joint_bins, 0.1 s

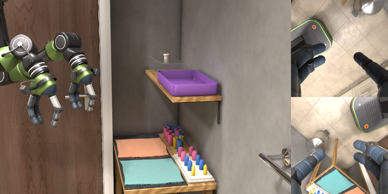R joints -26 -9 128 -28 -89 -141, 406 -116 1118, 0 0 -100, -94 34 0, 47, tips 0 -33 146, 12 31 147, -12 31 147. L joints -20 0 119 8 -80 168, 472 63 1119, 0 0 -100, 84 -54 0, 46, tips 0 33 146, 12 -31 146, -12 -31 146. Torso joints 841. Base. Camera 885 -1193 1480, -14 96 -24, 99 15 0

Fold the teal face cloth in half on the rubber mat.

128 128 129 128 128 128 94 128 128 128 128 128 128 128 128 128 128 128 129 128 128 128 95 128 128 128 128 128 128 128 128 128 128 142 129 136
